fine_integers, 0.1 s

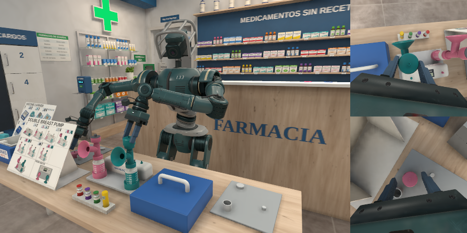R 448 -486 80, 32 -31 -89, -71 -71 -1, 65. L 548 49 238, 43 -15 -89, -34 -94 0, 50. Base. Camera 1165 629 522, -84 -49 -23, -50 87 -2
44836,-48634,8044,26816,-11154,6371,6542,54759,4904,23761,29344,-5154,7034,5006,0,0,0

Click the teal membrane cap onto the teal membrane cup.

44834,-48625,8024,26816,-11152,6368,6541,54762,4901,23063,29369,-5157,6991,4051,-15,9,-2
